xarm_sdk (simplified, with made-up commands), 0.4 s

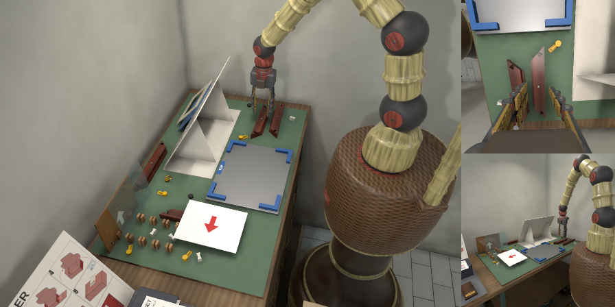R 385 -391 89, 0 0 -100, 94 -35 0, 50. Base. Camera 576 845 1035, -3 -72 -69, -100 7 -3
arm.set_servo_cartesian([385.3, -391.5, 89.1, -180.0, 0.0, 69.3])
arm.set_gripper_position(324)
base.move(0.0, 0.0, 0.0)

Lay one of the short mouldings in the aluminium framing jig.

arm.set_servo_cartesian([385.2, -391.3, 85.4, -180.0, 0.1, 69.3])
base.move(0.1, -0.1, 0.0)
